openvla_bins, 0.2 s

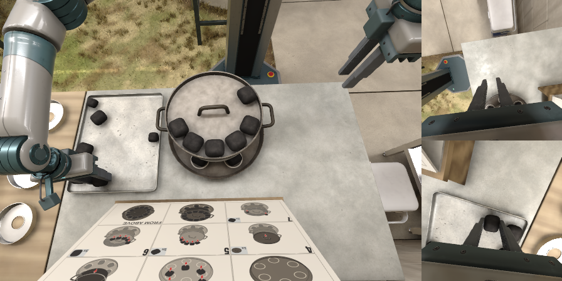R -342 116 609, 4 35 94, -98 18 -3, 43. L 325 -151 470, 3 35 94, 2 94 -35, 27. Camera 1426, -3 -34 -94

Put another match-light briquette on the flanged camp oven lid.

128 126 124 128 128 128 81 128 128 128 128 128 128 53
